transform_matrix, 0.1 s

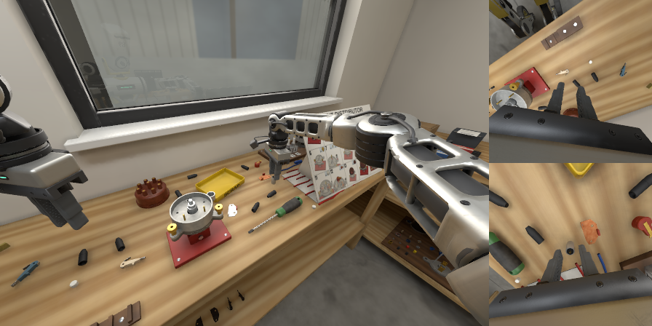R 594 -301 46, -1 0 -100, 100 -1 -1, 32. L 400 200 186, 0 0 -100, 46 89 0, 25. Base. Head -18 31. Camera 126 -28 414, 82 -26 -51, -31 -95 0
right matrix: 0.008 1.000 -0.006 0.594 1.000 -0.008 -0.004 -0.301 -0.004 -0.006 -1.000 0.046; gripper: 0.032
left matrix: -0.888 0.459 0.000 0.400 0.459 0.888 -0.005 0.200 -0.002 -0.004 -1.000 0.186; gripper: 0.025
base: 0.000 0.000 0.000
head: -0.311 0.540

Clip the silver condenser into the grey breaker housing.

right matrix: 0.004 1.000 -0.007 0.594 1.000 -0.004 -0.002 -0.301 -0.002 -0.007 -1.000 0.033
left matrix: -0.888 0.459 0.000 0.400 0.459 0.888 -0.005 0.200 -0.003 -0.004 -1.000 0.186
